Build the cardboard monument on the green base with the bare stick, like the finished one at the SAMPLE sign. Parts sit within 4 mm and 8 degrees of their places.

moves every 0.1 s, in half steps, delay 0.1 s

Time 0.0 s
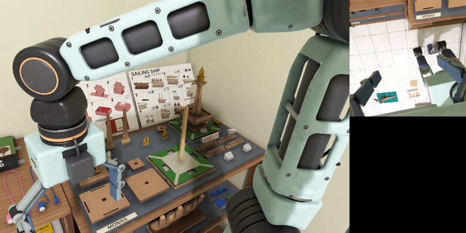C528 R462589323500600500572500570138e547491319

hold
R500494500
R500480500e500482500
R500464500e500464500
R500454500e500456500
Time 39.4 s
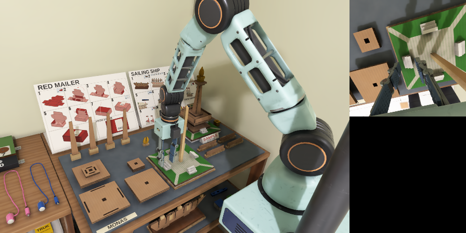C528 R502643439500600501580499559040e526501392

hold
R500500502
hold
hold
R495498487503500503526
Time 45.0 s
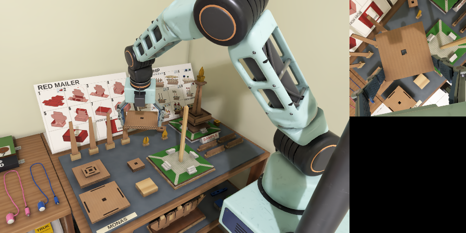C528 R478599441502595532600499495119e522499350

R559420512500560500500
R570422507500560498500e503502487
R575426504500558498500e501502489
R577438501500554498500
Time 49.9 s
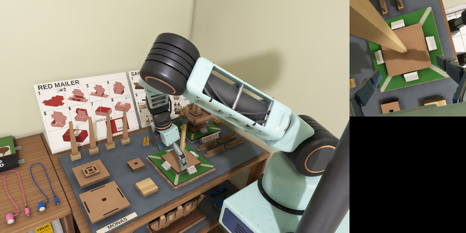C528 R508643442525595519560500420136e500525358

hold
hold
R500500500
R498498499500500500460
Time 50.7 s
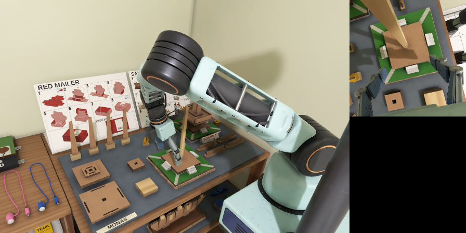C528 R500640441527594520560500420097e500526355

R390506491506500490473e471574476
R386512492508500490500
R396514496508500492500
R415516497505500495500
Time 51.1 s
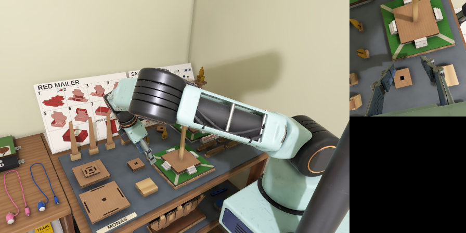C528 R476642439534590525560500420071e494543352

R442520500503500497500
R469526502502500500500
R488518501
hold
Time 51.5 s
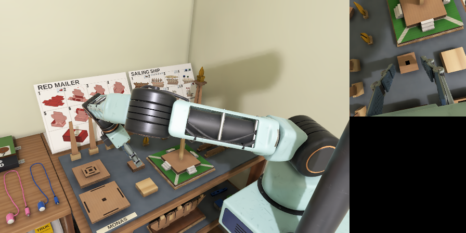C528 R468646439536589527559500420071e492550355

hold
hold
R500512500
R500522500
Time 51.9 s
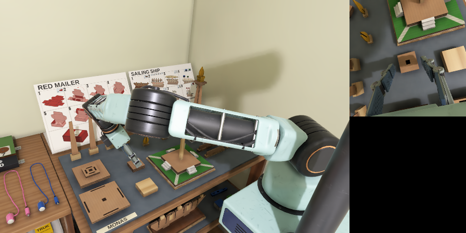C528 R468647439536590527560500420071e492550355

R500526500
R500524500
R500518502
R500512502
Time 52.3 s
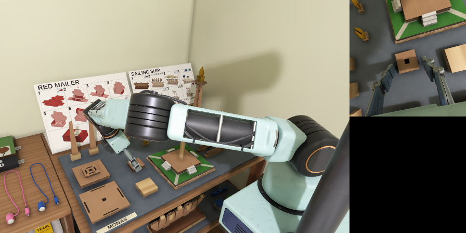C528 R468652439536589527560500420071e491553356

hold
hold
hold
R500500500500500500480
hold
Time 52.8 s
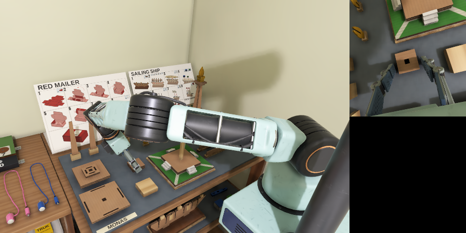C528 R468653439536590527560500420070e491554356

hold
hold
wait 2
R500496500500500500496
R500488500
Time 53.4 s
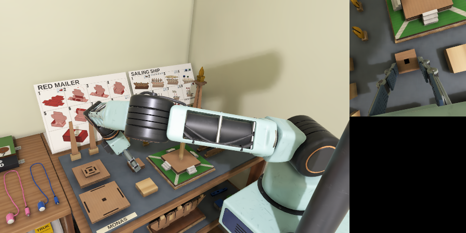C528 R468653439536590527560500420053e491553356

R500470500
R502446500
R504420499e509458487
R506398500e513450484
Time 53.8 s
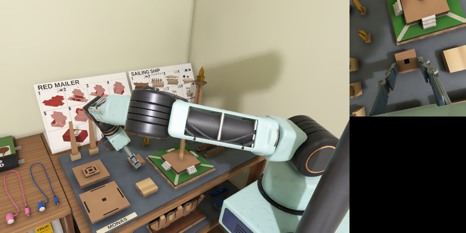C528 R468644439535590527560500420053e493547354

R513386501
R519384501
R529384499
R537388499
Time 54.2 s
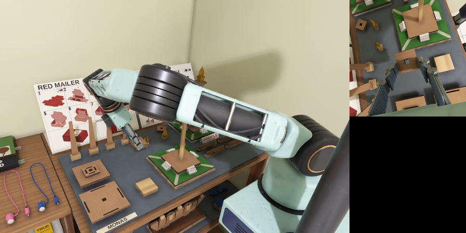C528 R471619440535590527560501420053e498532351

R549394500
R562402501e536442479
R573410502
R583418504
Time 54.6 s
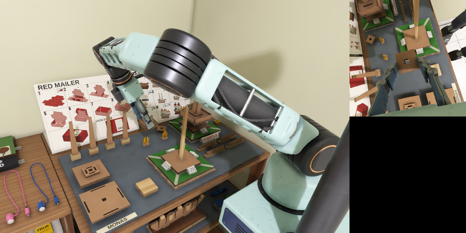C528 R483596440535590527560501420053e506517346

R591424510
R593432516500500498500
R586448523
R573468529
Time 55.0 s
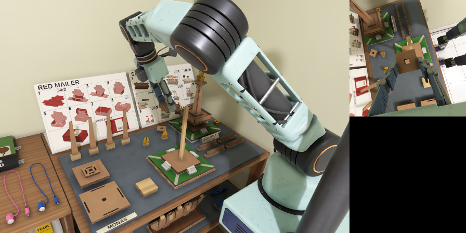C528 R502580442535590527560501420053e517505345

R554488527
R534506518e499500504
R518512508
R507508502
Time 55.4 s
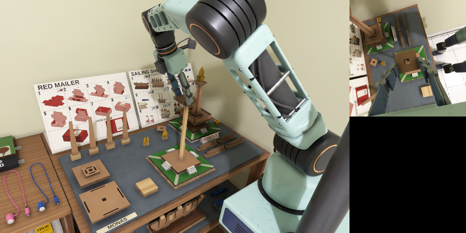C528 R513578447536589527560500420053e518503346

hold
hold
hold
hold
hold
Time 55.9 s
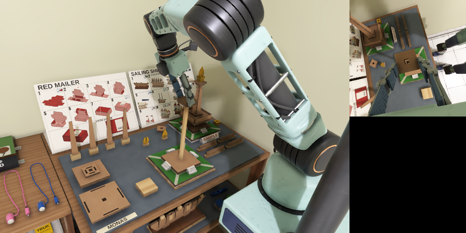C528 R514579447536589527560500420053e518503346

R500506500
R500512502499500502500
R500516502
R500518500
R500522500
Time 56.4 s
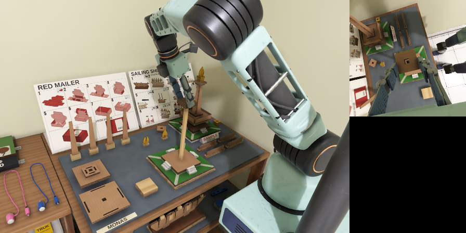C528 R514582447535590526560500420053e518503347

R500528500
R500540500
R500556500
R500580500
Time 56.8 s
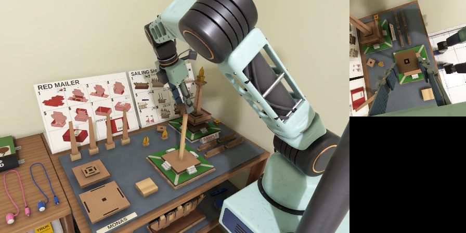C528 R514589447535590526560500420053e515506347

R500600500
R500602502
R500590500
R500582500
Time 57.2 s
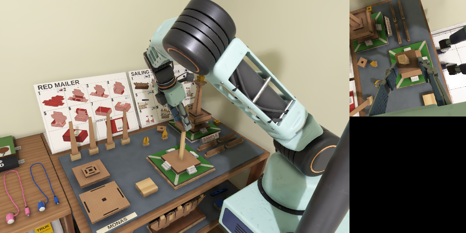C528 R514610447536590526560500420053e508514350

R500582500e470538514
R500586500
R500584500
R500582500
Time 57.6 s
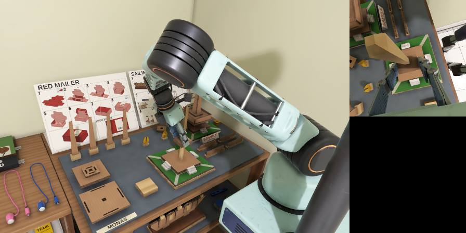C528 R514629447535590526560500420053e502523354

R500578500
R498556500
R500532500
R500516498
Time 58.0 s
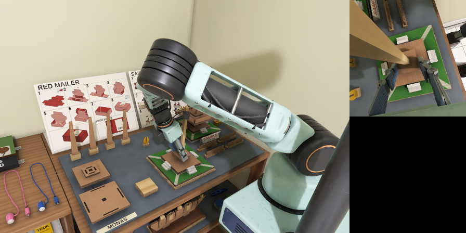C528 R514643447535590526560500420053e498529358

R500508500
R500504500
hold
hold
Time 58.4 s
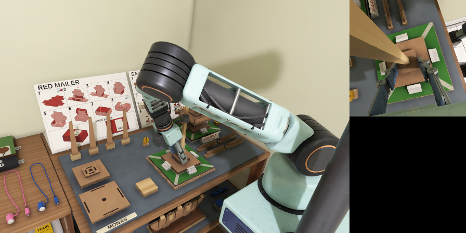C528 R514645447535590526560500420053e498530358

R500500500500500500517
hold
hold
hold
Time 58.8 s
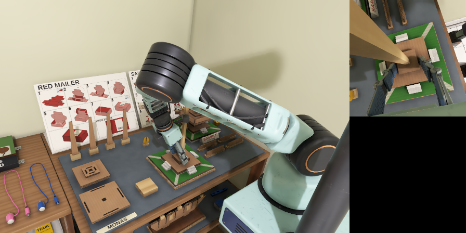C528 R514645447535590526560500420070e498530358

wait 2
R498496499
R495486495
R490474494
R487466491
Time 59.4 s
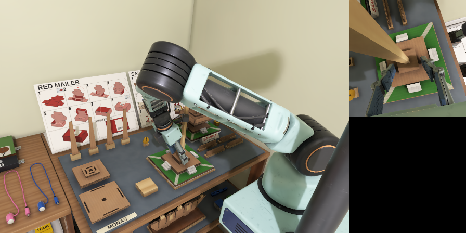C528 R513643447535590526560500420070e499528356

R488470493
R495486495
R500498500
hold
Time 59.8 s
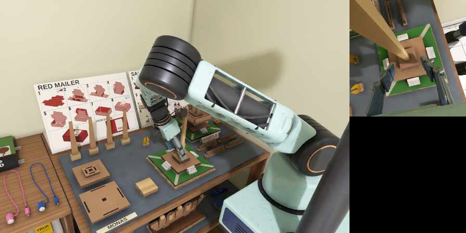C528 R511638445535590526560500420070e500526354

hold
R486494487500500500540
R470488472500500500540
R448494451500500500540e502512450
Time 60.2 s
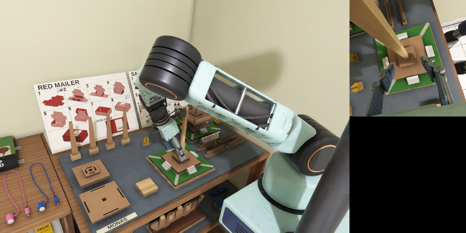C528 R508637443535590526560500420083e500526351

R429506433500500500540
R414514421500500500540
R413518417500500500529
R412520415
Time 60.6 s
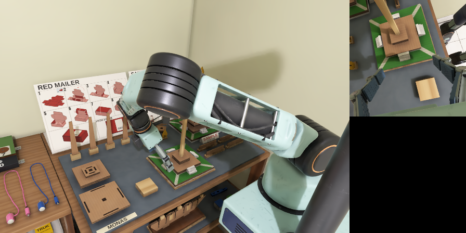C528 R491639427535590527560501420137e500531339

R410520414
R411518417500500498500e497542464
R411514417e496542470
R411510417e497536478
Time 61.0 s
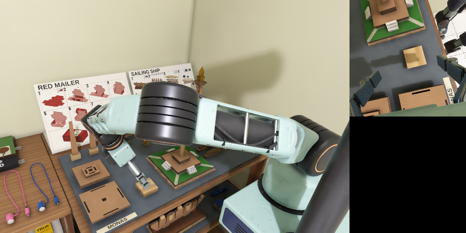C528 R471643408536589527560500420138e500540331

R411506417e495534487
R419506426
R433508439500500500500
R450514457
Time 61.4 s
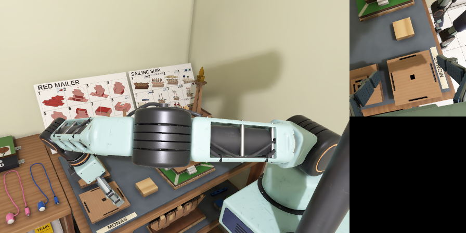C528 R454645391536589527560500420138e498548329

R471520476
R487514491
hold
hold
